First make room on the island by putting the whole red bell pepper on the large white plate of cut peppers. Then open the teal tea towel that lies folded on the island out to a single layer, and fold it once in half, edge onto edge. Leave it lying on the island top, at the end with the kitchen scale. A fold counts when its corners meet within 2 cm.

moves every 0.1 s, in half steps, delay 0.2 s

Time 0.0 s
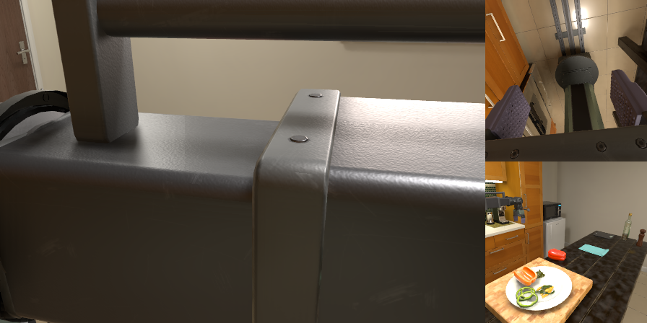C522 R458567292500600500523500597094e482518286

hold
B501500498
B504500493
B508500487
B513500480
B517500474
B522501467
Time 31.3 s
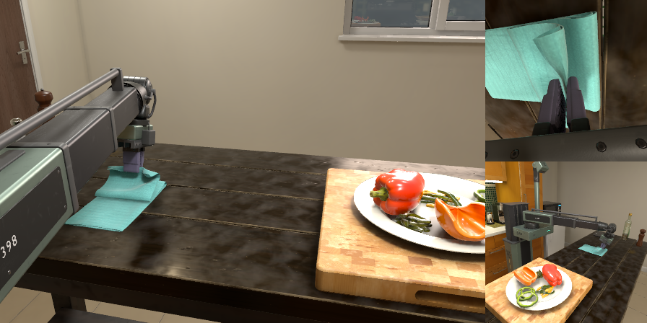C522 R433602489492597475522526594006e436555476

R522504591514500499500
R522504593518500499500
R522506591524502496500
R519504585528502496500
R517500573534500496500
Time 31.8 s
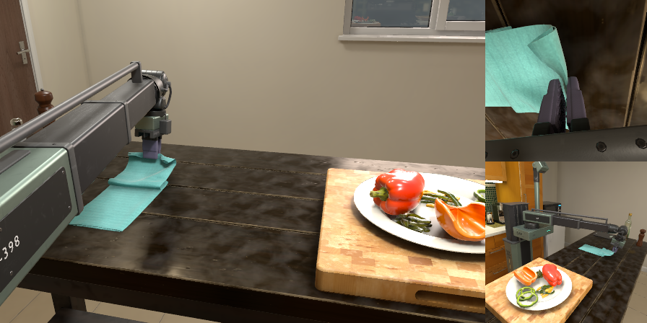C522 R439603514493599486522515596006e441555496

R514498563536500494500
R514494557538502494500
R511490553536502494500
R509488542530500492500
R506490528522500493500
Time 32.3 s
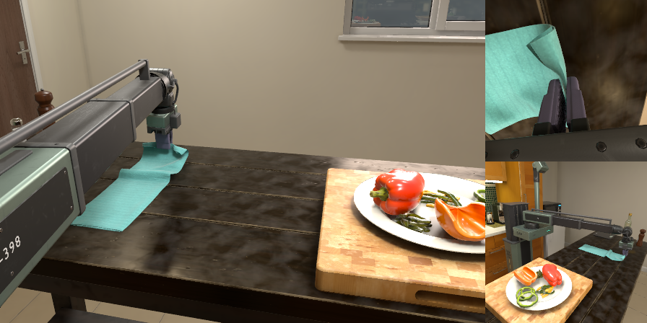C522 R444603535497599516523485596006e444555502

R501494514
hold
hold
hold
hold
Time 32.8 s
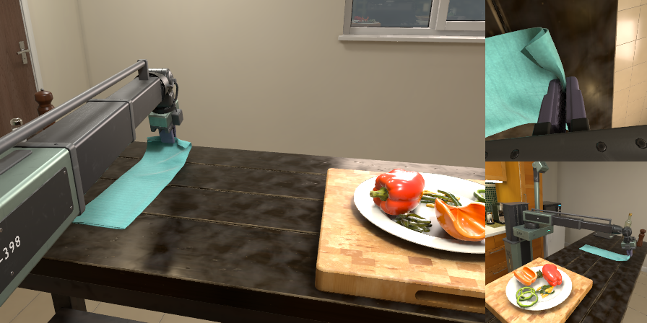C522 R445601541502595531522469593006e443555501

R500504500
R500518500e500518498
R500532500502500500500e500532498
R500538500e500538498
R500532500e500532500
R500516500
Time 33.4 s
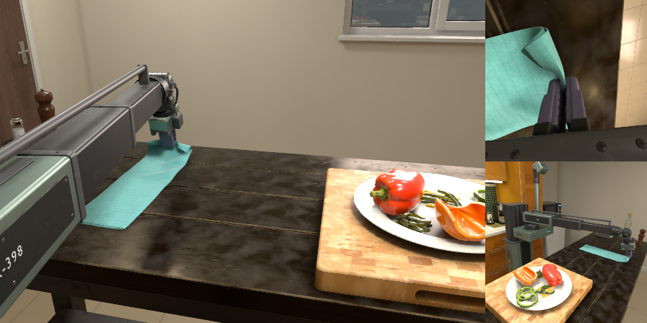C522 R445605541502595532522469592006e443559501

hold
hold
hold
hold
R500500500500500500520
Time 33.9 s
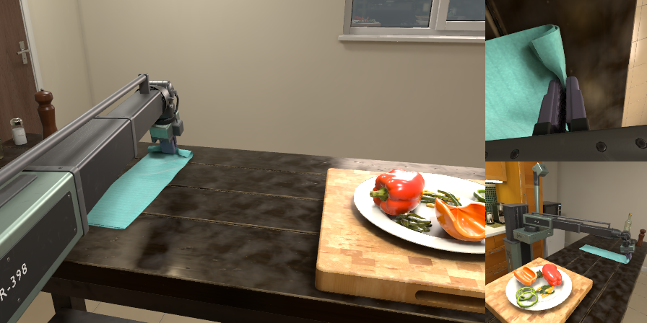C522 R445609541502595532522469592006e443563501

hold
hold
hold
hold
hold
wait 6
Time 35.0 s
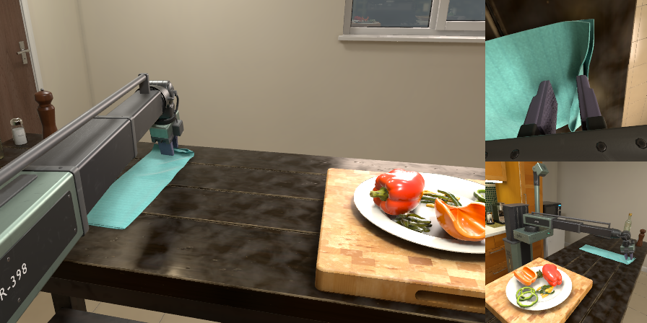C522 R445609541502595532522469592026e443563501

hold
R500496500
R500484500e500484500
R500468500e500468500
R500456498e500460498
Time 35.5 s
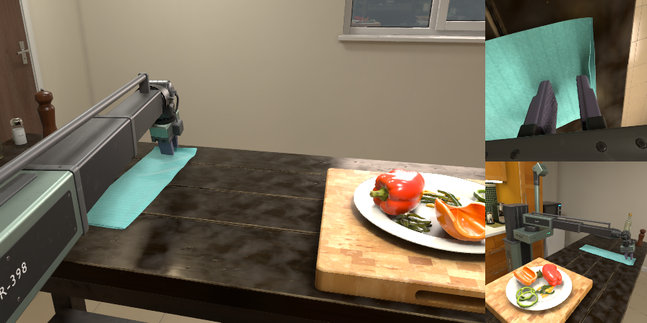C522 R445608541502595532522469592026e443562501

R500456498e500456500
R500466500e500464502
R500482502e500482502
hold
hold
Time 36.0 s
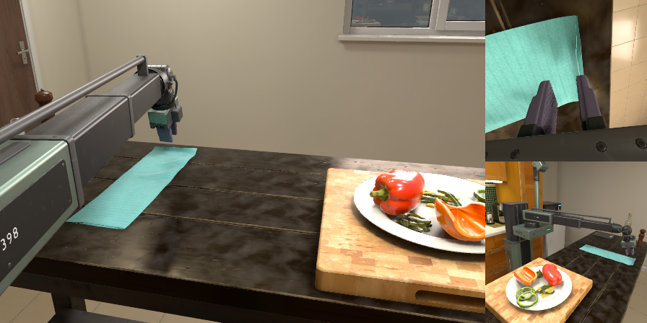C522 R445598541502595532522469592026e443553501

R495502484498508500500
R488502465496518502500
R478502445496526504500
R474502434496534506500
R473502428494536506500
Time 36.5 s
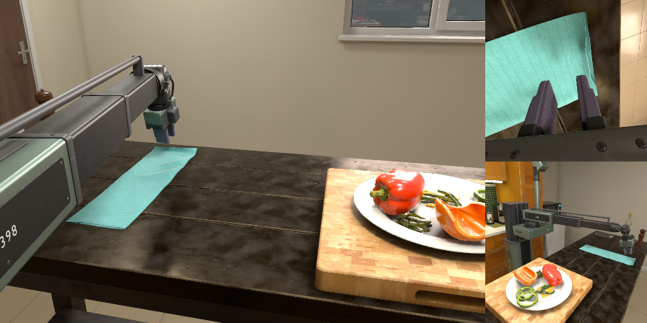C522 R443599536503595530531471590026e441552498

R473504428494536506500
R471504430494536506500
R471504428492536506500
R471504428492536506500
R471502428494536506500
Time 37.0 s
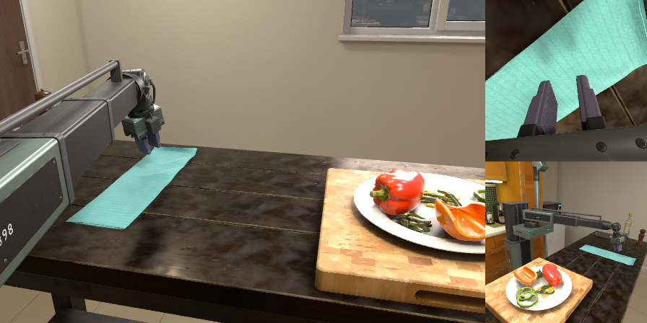C522 R435599516507597524562477575026e433552481

R471502428494536506500
R471502426492538506500
R469502428494536506500
R469502428494536506500
R471502428492536506500
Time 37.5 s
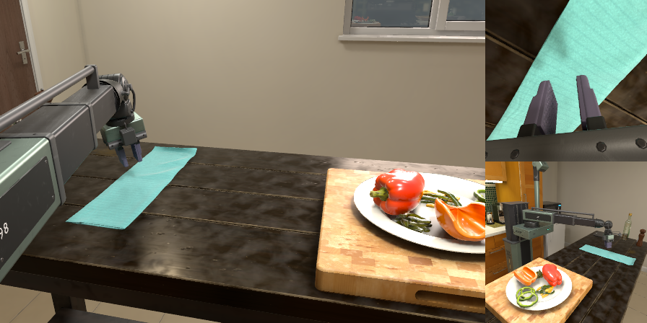C522 R428600498508598516584485553026e426552465

R471502428492536506500
R469502428494536506500
R471502428494536506500
R471502428494536506500
R469502428494536506500
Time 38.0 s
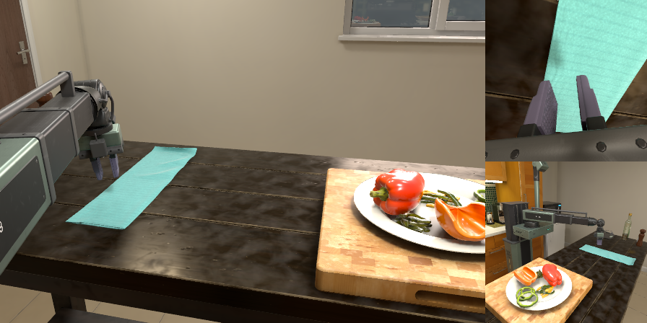C522 R419601476506600508598493518026e419552449

R469500428494536506500
R472500432492536506500
R476500443494530506500
R483500461496520504500
R493500480498510502500
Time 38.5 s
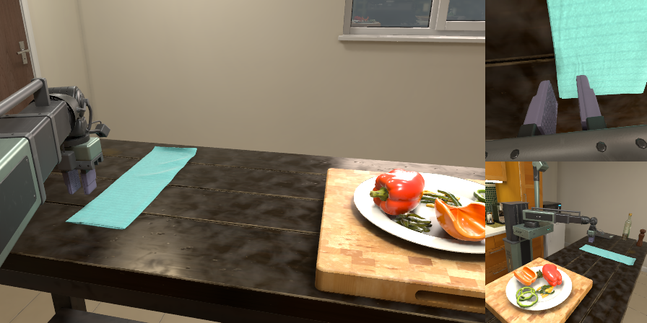C522 R411601456502600501599498483026e414552432

R498500494
hold
hold
R504500500
R506500500500502500500
R504500500
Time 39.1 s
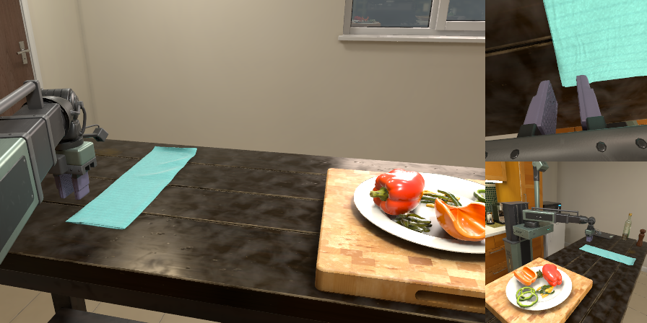C522 R410601452500600500597500477026e413552428

R502500500
hold
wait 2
R500510500e502510500
R500528500e502528500
R500542500e502540500
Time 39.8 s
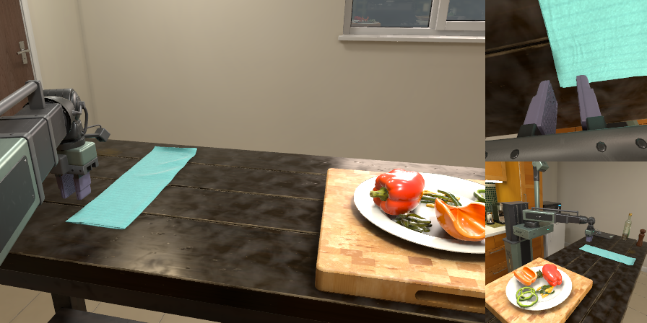C522 R410601452500600500597500476026e414552428

R500546500e502544500
R500540500e500540500
R500528500e500528500
hold
hold
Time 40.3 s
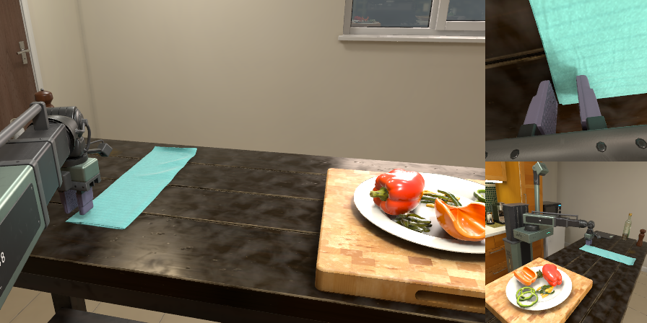C522 R411611452500600500597500476026e414562427

hold
hold
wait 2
R500502500
R500504500
R500506500
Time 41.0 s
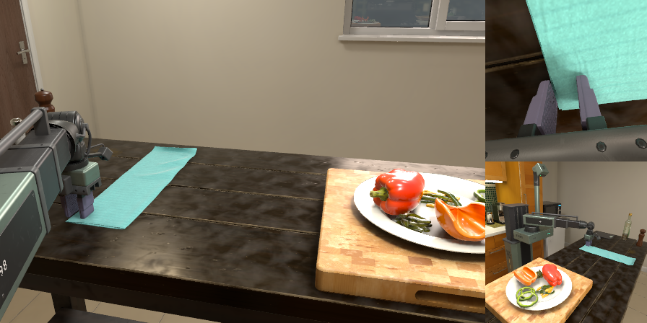C522 R411612452500600500597500476026e414563427

R500506500
R500500500
hold
hold
hold
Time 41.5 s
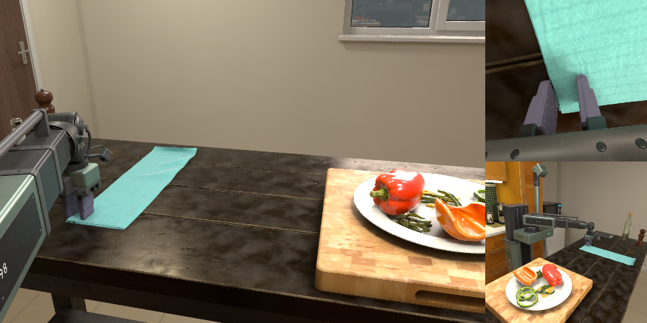C522 R411613452501600499597499476026e414564428

hold
R500500500500500500495
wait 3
R500500500502500502495
hold
R498500502500500500495
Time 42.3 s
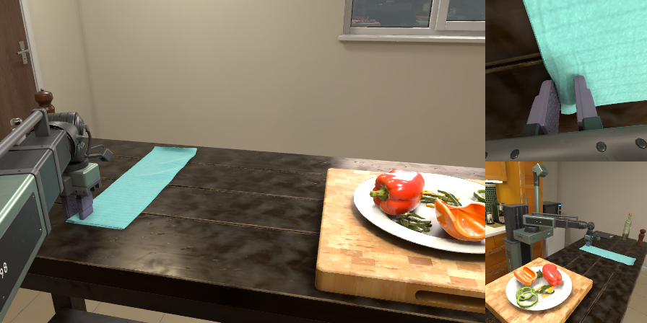C522 R411613452501600499597499476018e414564428

hold
R500500502500500500496
R500500500
R498500500502500500497
hold
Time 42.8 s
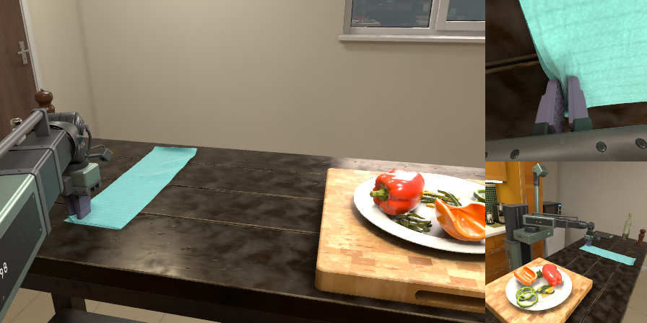C522 R411613452501600499597499476009e414564428

R500500502500500502497
hold
hold
R498500500502500500505
hold
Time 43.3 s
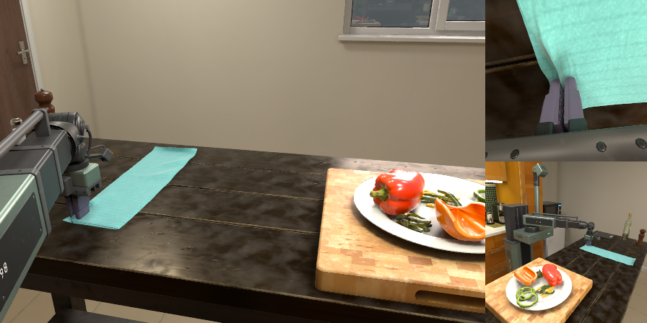C522 R411613452500600499597500476002e414564428

R500500502500500500500
hold
hold
hold
R498496502
R498484502e500484498
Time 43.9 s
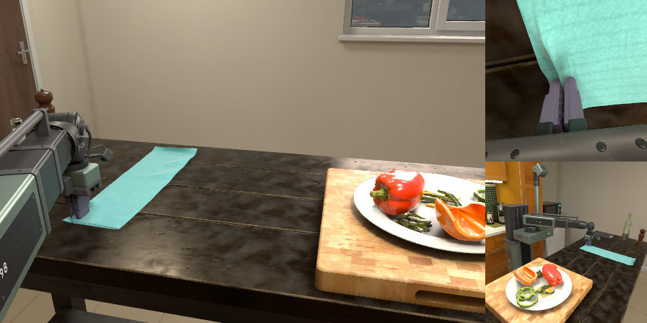C522 R411613452500600499597499476003e414564428

R500474500e500474498
R502472498e500474498
R500484500e500484500
hold
hold
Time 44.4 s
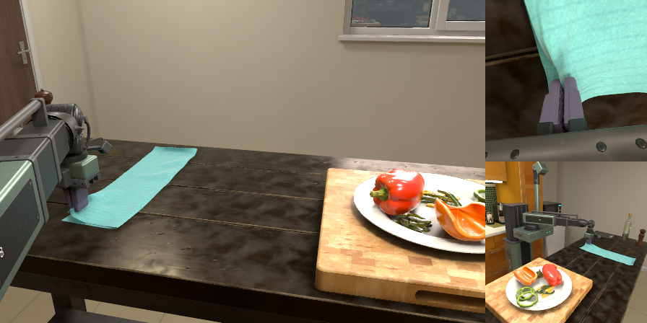C522 R411608452500600500597500476003e414559427

hold
hold
R502500500503500508500
R502500500505500516500
R504498498506500526500
R506494498506500532500
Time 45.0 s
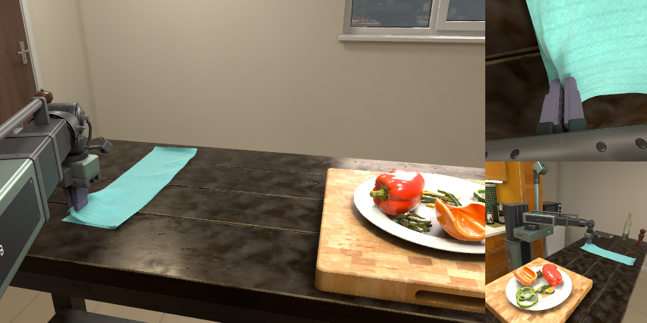C522 R411608452498600501597502476003e415559427

R510488497508500534500
R514484497508500536500
R518480495508500536500
R524476494508500536500
R528472494508500536500
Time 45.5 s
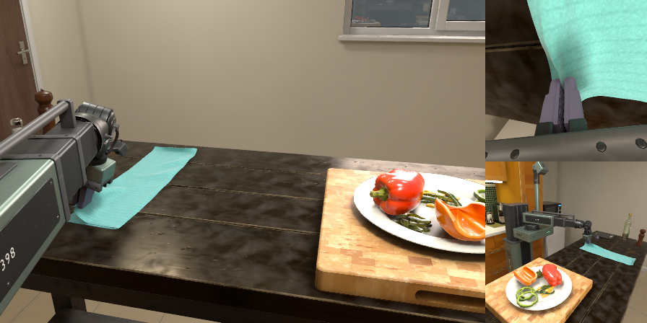C522 R413605451466594508591534477003e429559423

R534468492508500534500
R543466489508500534500
R553462487508500536500
R565466484508500532500
R575470481506500526500
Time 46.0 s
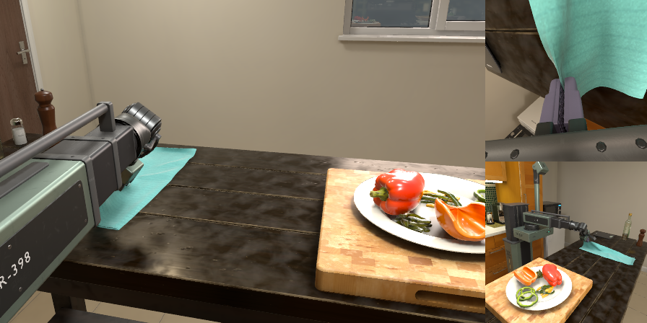C522 R423596449438577515575564481003e447559418

R583482479503500514500
R589496478
R589512480497498490500
R583526481495498478500
R573536483492500468500
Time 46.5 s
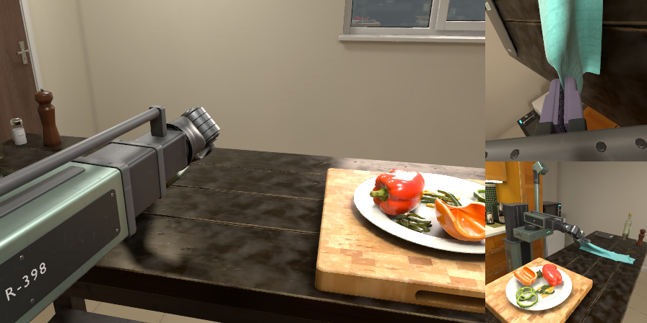C522 R443591444427566518564576484003e470559412

R559540486490500465500
R547540489490500463500
R540536491492500462500
R532532492492500462500
R526528494490500463500
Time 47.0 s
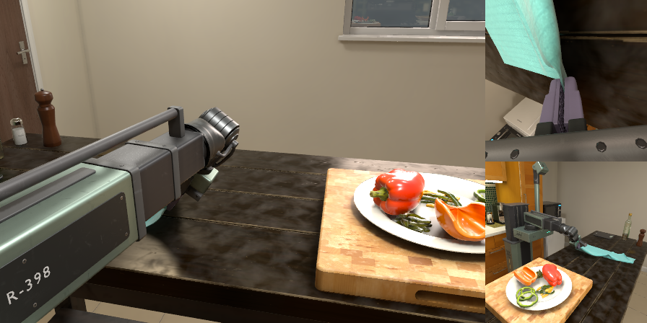C522 R462600440449585512583553480003e478559411

R520522495490500463500
R516518497492500462500
R510514497492500462500
R506510500492500466500
R504506500494500472500
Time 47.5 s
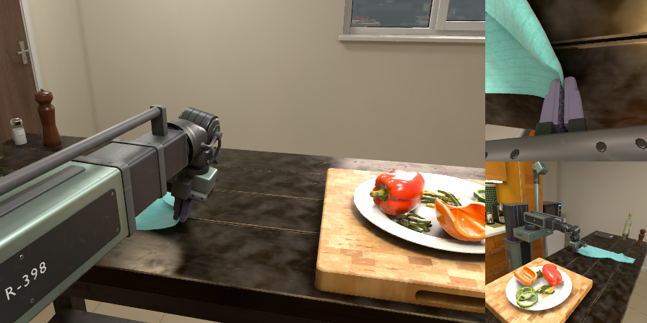C522 R468607438481598505595519477003e470559412

R502502500497500480500
R500500500497500490500
hold
hold
R500500500500500500523
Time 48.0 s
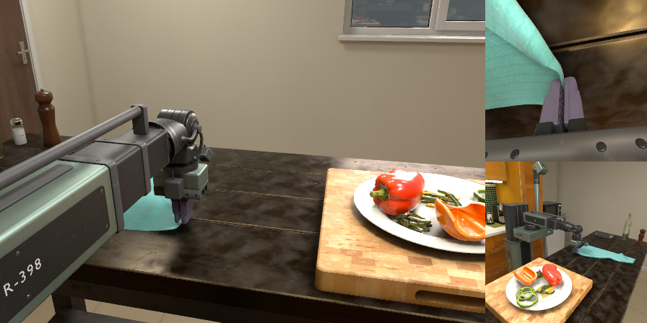C522 R469608438500600500597500477003e462559414

hold
hold
hold
hold
hold
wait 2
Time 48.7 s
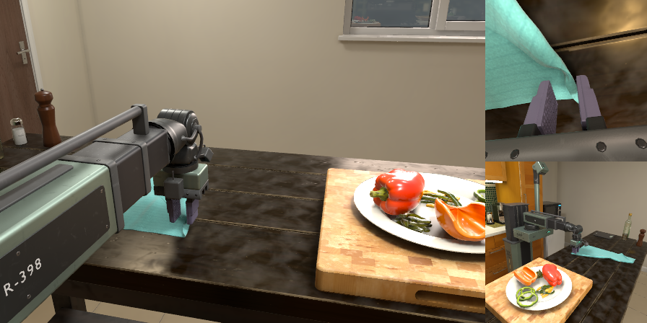C522 R469608438500600500597500477026e462559414

R500496500
R500484500e500484498
R500470500e500470498
R500464500e500464498
R500472500e500472498
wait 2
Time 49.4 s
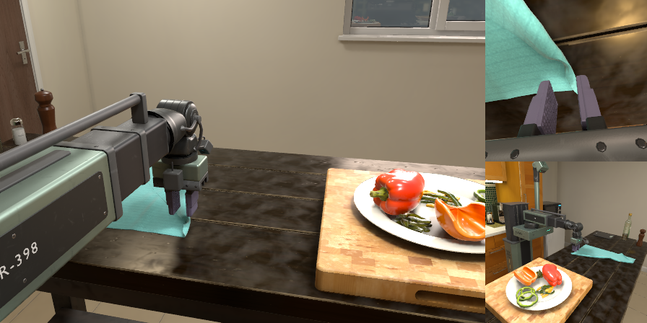C522 R469602438500600500597500477026e462553414

hold
hold
R491500519500494500500
R481500541500488500500
R468500568500484500500
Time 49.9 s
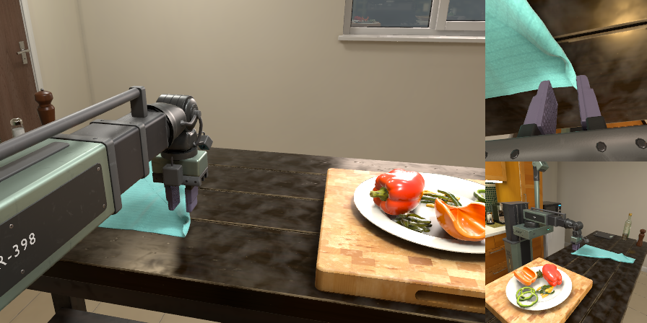C522 R469601438500600500597500477026e462552414

R459500585500480500500
R456500591500478500500
R456500591500476500500
R458500591500476500500
R458500593502478500500
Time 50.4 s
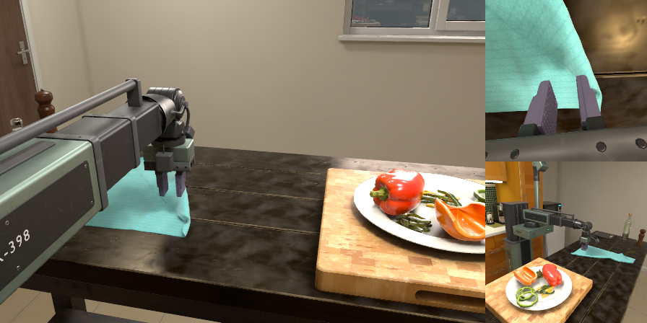C522 R460601457500600500600500493026e456552432

R456500593502478500500
R456500591500478500500
R458500591500478500500
R458500591500478502500
R458500591500478502500
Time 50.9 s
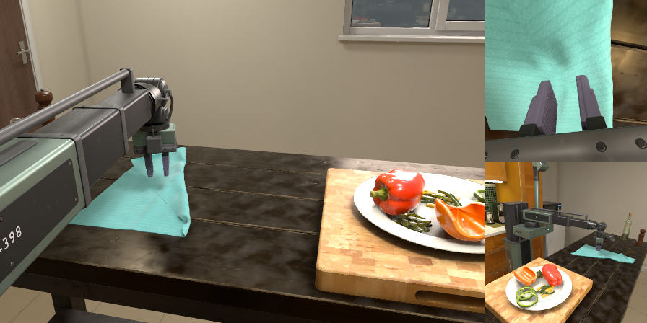C522 R448601482501600500599499515026e446552458

R456500593502476500500
R456500593502476500500
R457500587500478500500
R466500570500482500500
R477500550502488500500
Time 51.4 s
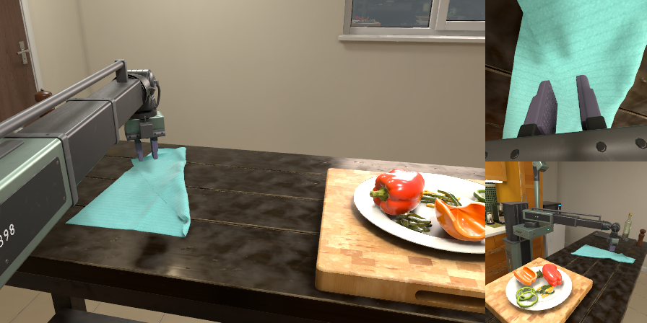C522 R437601505500600500594500534026e435552483

R488500525
R497500508
R500500500
hold
R498500498
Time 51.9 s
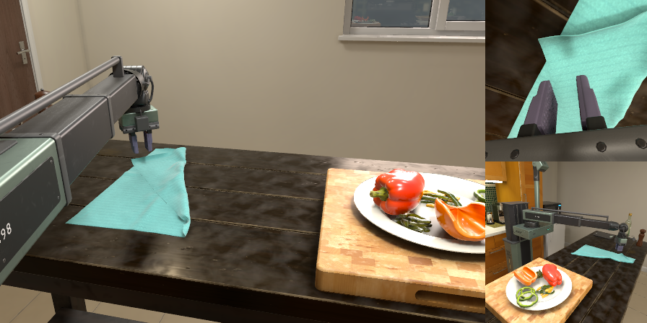C522 R430601520501600500589499545026e430552495

R491500491498496504500
R487500483496494506500
R491500487
hold
hold
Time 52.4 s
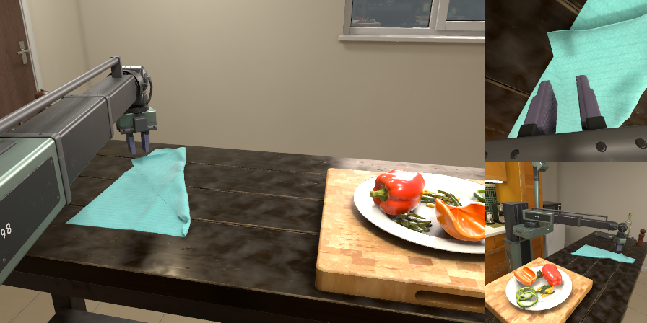C522 R428601517498600499588502548026e430552493

R500500500
hold
R500510500e500510500
R500528500e500528500
R500542500e500540500
R500546500e500544500
R500540500e500542502
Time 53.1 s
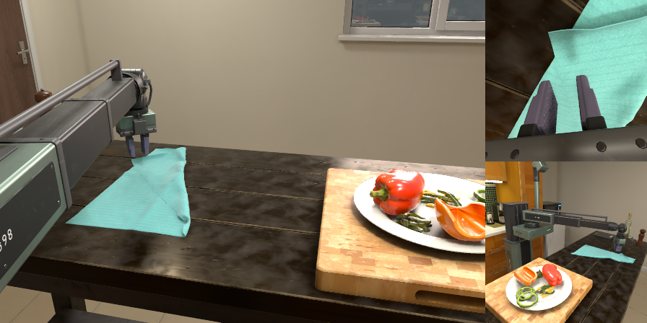C522 R428603517498600499588503547026e430555493

R500528500e500528502
hold
R500500500
hold
hold
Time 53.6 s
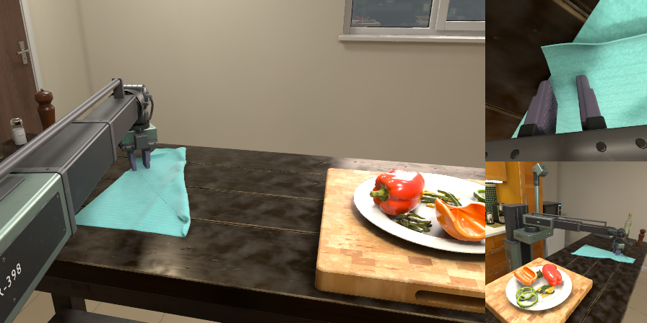C522 R428612517498600499588503547026e430563493

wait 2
R500502500
R500506500
R500506500
R500504500
R500500502
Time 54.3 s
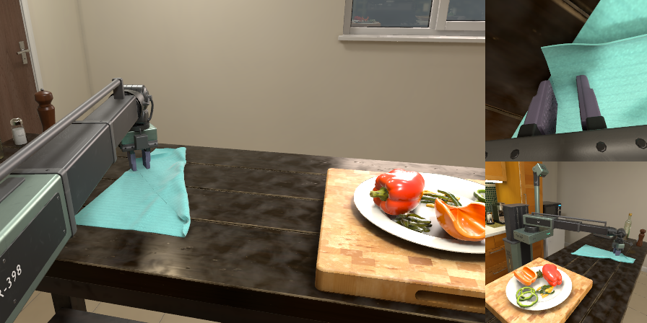C522 R428613517498600499588502547026e430564493

hold
R500500500
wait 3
R500502500
hold
R500500500
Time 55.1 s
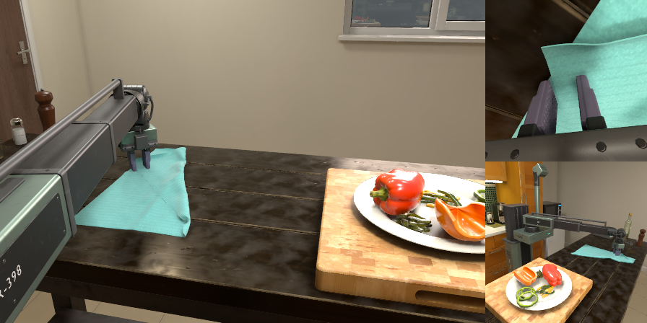C522 R428613517498600499588502547026e430564493

hold
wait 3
R500500500500500500495
hold
hold
hold
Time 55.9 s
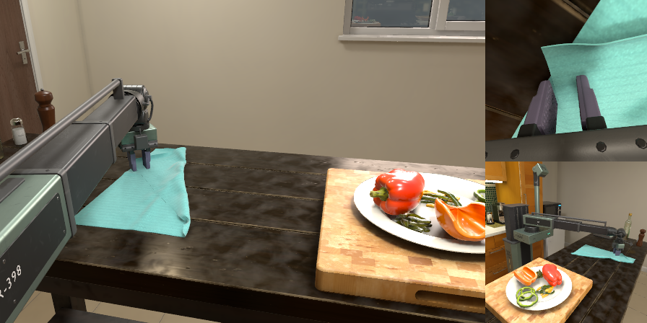C522 R428613517498600499588502548026e430564493

R500500500500500500495
hold
R500500500500500500495
hold
R500500500500500500497
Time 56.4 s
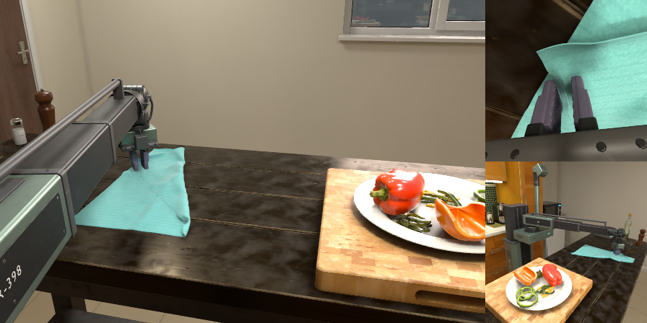C522 R428613517498600499588502548011e430564492

hold
R498500500500500500497
hold
hold
hold
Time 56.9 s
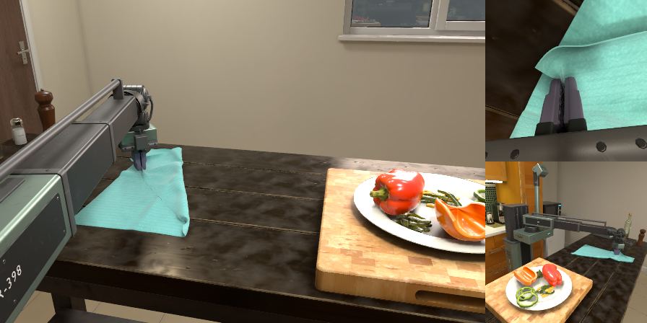C522 R428613517498600499588502548003e430564492

R500498500
R500488500498500502505e502488502
R500476500e502476502
R500472500500500500500e500472500
R500482500e500482500
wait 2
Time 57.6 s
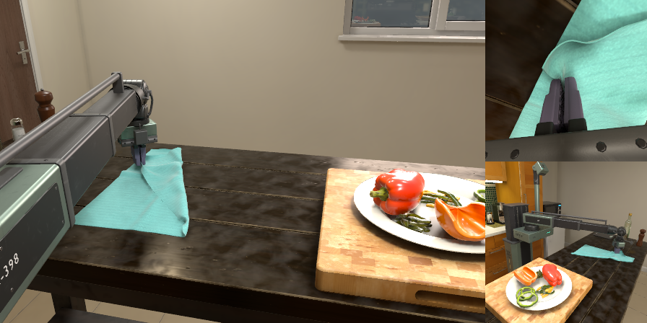C522 R428609517498600499588503548003e430560493

hold
hold
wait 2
R500498500501500508500
R502498502501502516500
R506496502502502526500
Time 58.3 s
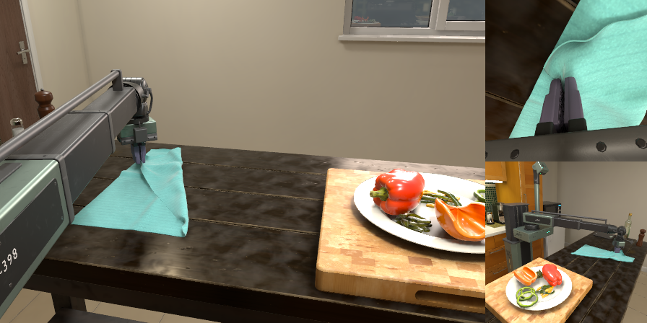C522 R428608517497600499588503548003e430559493

R506492502502502534500
R510488501502504536500
R514484501502506536500
R520480503500506536500
R526476502500508536500
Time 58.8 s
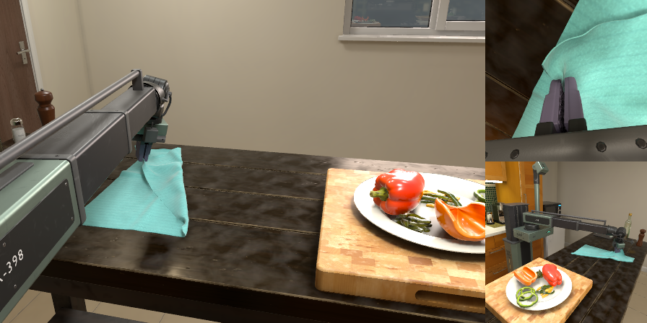C522 R430605517470595501585526545003e442559492

R530474504498510536500
R536470504496510534500
R545468507496512532500
R553466507494516532500
R567470508490520529500
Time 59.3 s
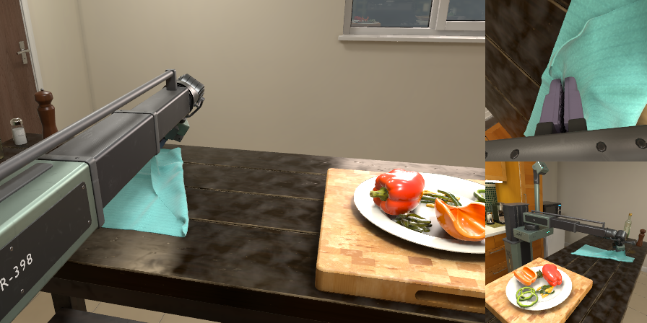C522 R439598518441581504576554538003e461559492

R579476511485522523500
R587486513485524513500
R589500512488526503500
R585512511491526491500
R579524509493526482500
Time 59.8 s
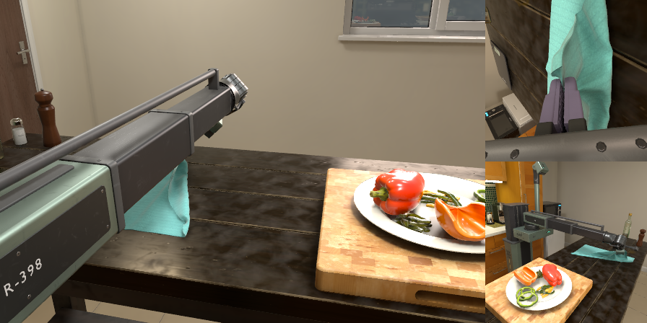C522 R457592521427568509568571518003e485559493

R565530510492524474500
R555532509494520470500
R545532507494516466500
R538532504492516466500
R532530504492514466500
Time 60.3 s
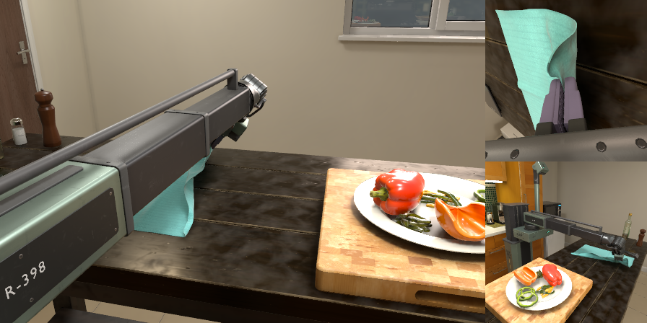C522 R477598524443580519581558496003e496559491

R526526504492510464500
R520522503492508464500
R516516501492508464500
R510514501492506464500
R506510502492504464500
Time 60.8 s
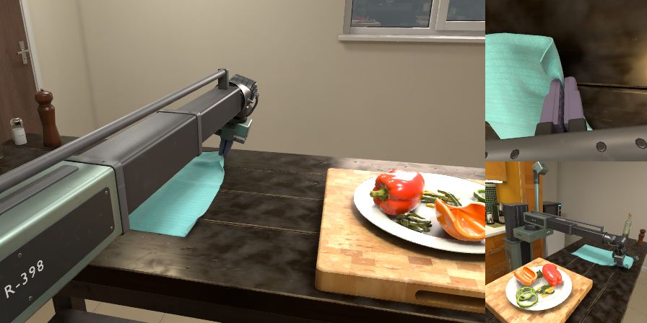C522 R486606525477596517595526482003e491559492

R504504502494504472500
R502502502497502480500
R502500500497502488500
R500500500
hold
